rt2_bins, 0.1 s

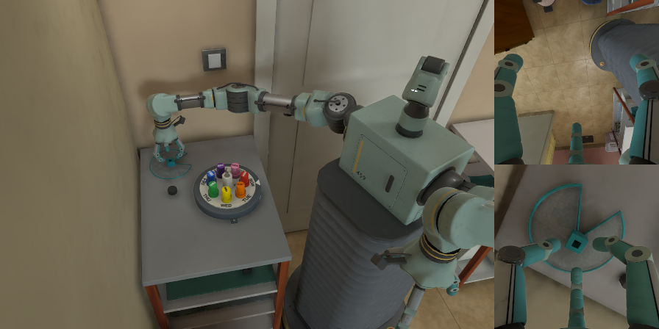R 464 -662 876, 0 0 -100, 19 98 0, 50, tips 0 -33 146, 29 16 146, -28 16 146. L 337 300 1220, 0 0 -100, 0 -100 0, 142, tips 0 82 147, 71 -41 147, -71 -41 147. Base. Camera 799 439 1930, -38 -60 -71, -85 53 0

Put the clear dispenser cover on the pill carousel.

0 128 127 124 128 128 128 166 128 128 128 128 128 128 128 128 128 128 128 128 128 128 128 0 128 128 128 128 128 128 128 128 128 128 128 128
